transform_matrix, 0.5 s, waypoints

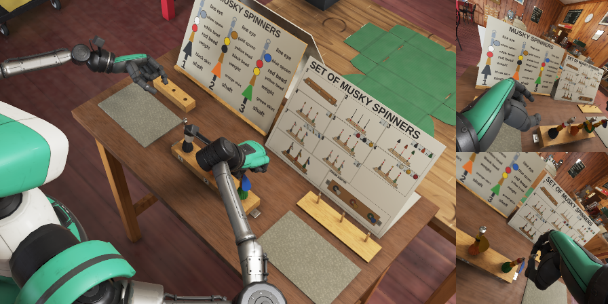R 524 -113 160, 7 -2 -100, 100 0 7, 1, tips 18 35 106, 19 57 107, 6 45 63, -11 43 56, -22 42 51. L 542 256 179, 11 -86 -50, -99 -13 -1, 17, tips 15 -24 124, 15 -70 125, 6 -43 74, -10 -40 66, -21 -39 60. Base. Camera -10 -590 1181, 42 43 -80, 72 -69 1
right matrix: 0.000 0.998 0.068 0.524 1.000 0.001 -0.017 -0.113 -0.017 0.068 -0.998 0.160; gripper: 0.001; thumb: 0.018 0.035 0.106; index: 0.019 0.057 0.107; middle: 0.006 0.045 0.063; ring: -0.011 0.043 0.056; little: -0.022 0.042 0.051
left matrix: 0.059 -0.992 0.113 0.542 -0.497 -0.127 -0.858 0.256 0.866 -0.006 -0.500 0.179; gripper: 0.017; thumb: 0.015 -0.024 0.124; index: 0.015 -0.070 0.125; middle: 0.006 -0.043 0.074; ring: -0.010 -0.040 0.066; little: -0.021 -0.039 0.060
base: 0.000 0.000 0.000

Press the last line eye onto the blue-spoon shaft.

right matrix: 0.000 0.998 0.067 0.523 1.000 0.000 -0.005 -0.105 -0.005 0.067 -0.998 0.153; gripper: 0.000; thumb: 0.018 0.041 0.103; index: 0.020 0.053 0.105; little: -0.021 0.041 0.051
left matrix: 0.059 -0.992 0.113 0.542 -0.497 -0.127 -0.858 0.255 0.866 -0.006 -0.500 0.179; thumb: 0.015 -0.025 0.124; middle: 0.006 -0.044 0.074; ring: -0.010 -0.041 0.065
